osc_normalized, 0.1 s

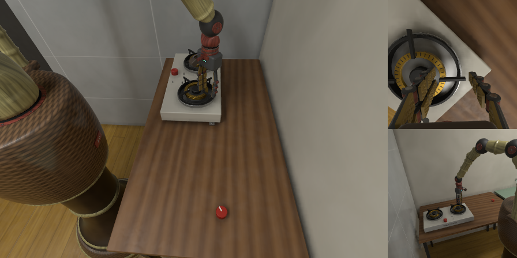R 621 256 946, -1 0 -100, 60 -80 -1, 63. Base. Camera 531 -429 1501, 2 64 -77, 100 -6 -3

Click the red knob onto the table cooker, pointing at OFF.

[-0.005, -0.060, 0.048, 0.000, 0.000, 0.000, 0.12, 0.000, 0.000, 0.000]
